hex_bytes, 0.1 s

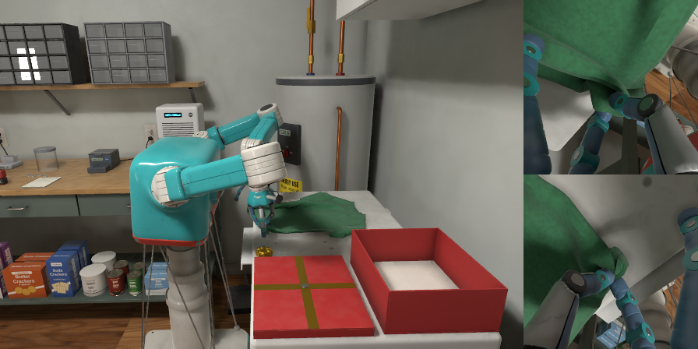R -2 498 1066, 11 99 0, -99 11 -1, 0, tips 0 -5 123, 76 0 121, 0 7 126, -75 0 122. L -31 483 1255, 3 99 16, -18 17 -97, 0, tips 0 7 123, 75 0 122, 0 -5 127, -75 0 122. Base. Camera 529, 0 29 96, 100 2 0

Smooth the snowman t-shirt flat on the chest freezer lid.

800800800800800800FFB8008008008008008008008008008008008008098238428097D8866FFF800800800800800800800800800800800800800800800
